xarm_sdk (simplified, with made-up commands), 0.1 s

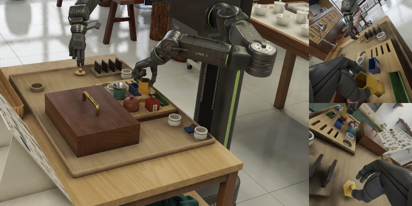R 537 -124 863, 0 0 -100, 43 90 0, 24, tips 12 21 105, 20 58 106, 5 58 105, -8 34 56, -18 33 50. L 430 219 910, 0 0 -100, -50 87 0, 35, tips 12 -15 104, 20 -63 105, 6 -63 105, -9 -35 47, -18 -35 43. Base. Camera 1219 1521 1614, -48 -75 -46, -86 50 9
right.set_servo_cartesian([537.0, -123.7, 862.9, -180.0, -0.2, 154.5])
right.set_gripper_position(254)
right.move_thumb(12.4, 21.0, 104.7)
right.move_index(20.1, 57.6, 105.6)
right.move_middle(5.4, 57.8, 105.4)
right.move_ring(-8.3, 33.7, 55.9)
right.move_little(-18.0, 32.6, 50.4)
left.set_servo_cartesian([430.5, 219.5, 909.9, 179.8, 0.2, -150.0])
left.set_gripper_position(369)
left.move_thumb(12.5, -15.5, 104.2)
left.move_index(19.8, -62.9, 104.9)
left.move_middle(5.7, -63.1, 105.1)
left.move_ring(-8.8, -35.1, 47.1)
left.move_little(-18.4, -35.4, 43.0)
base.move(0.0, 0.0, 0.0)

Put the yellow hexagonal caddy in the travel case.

right.set_servo_cartesian([536.8, -123.4, 862.9, -180.0, -0.2, 154.5])
right.set_gripper_position(250)
right.move_thumb(12.5, 21.1, 104.7)
right.move_index(20.2, 57.7, 105.6)
right.move_middle(5.3, 57.3, 105.6)
right.move_ring(-8.4, 33.8, 56.2)
right.move_little(-17.8, 32.7, 50.6)
left.set_servo_cartesian([428.6, 216.8, 882.2, 180.1, 0.0, -150.4])
left.set_gripper_position(211)
left.move_thumb(13.6, -32.7, 100.2)
left.move_index(18.9, -53.8, 103.2)
left.move_middle(5.2, -54.9, 102.6)
left.move_ring(-9.0, -35.2, 46.9)
left.move_little(-18.1, -35.5, 43.0)
base.move(0.0, 0.2, 0.0)
